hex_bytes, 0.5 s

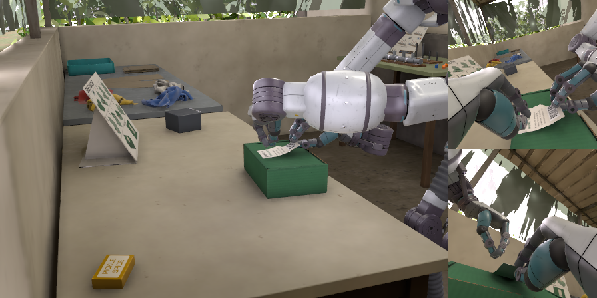R 200 383 1396, -90 41 -15, -43 -89 14, 0, tips 21 45 152, 29 61 153, 6 62 153. L 121 365 1331, 21 88 42, 38 32 -87, 0, tips 20 -53 150, 32 -63 154, 6 -63 154. Base. Camera 1285, -1 28 96, 100 3 0

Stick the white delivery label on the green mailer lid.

7DF786819800800800FFF80080080080080080080080080082C6AD9A9800800800FFF80C7CA7FB7FF82B7F980480E7FB800800800
